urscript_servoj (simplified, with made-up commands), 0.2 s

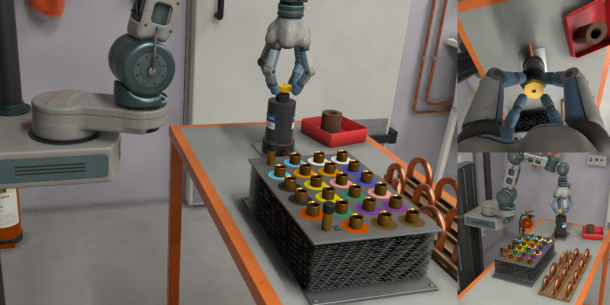R joints 22 -33 7 103 1 70 65, 560 0 174, 0 0 -100, 56 -83 1, 48, tips 0 -33 158, 33 0 157, 0 33 157, -33 0 157. Torso joints 593. Base. Camera 44 -1222 531, 28 88 -38, 96 -28 6
servoj([0.3839, -0.5680, 0.1306, 1.7932, 0.0149, 1.2154, 1.1430])
rq_move(179)
set_thumb([0.000, -0.033, 0.158])
set_index([0.033, 0.000, 0.157])
set_middle([0.000, 0.033, 0.157])
set_ring([-0.033, 0.000, 0.157])
set_torso([0.593])
set_base([0.000, 0.000, 0.0000])

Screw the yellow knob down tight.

servoj([0.4358, -0.6360, 0.1541, 1.7637, 0.0052, 1.2275, 0.6534])
set_thumb([0.000, -0.034, 0.158])
set_middle([0.000, 0.034, 0.157])
set_base([0.000, 0.000, -0.0001])
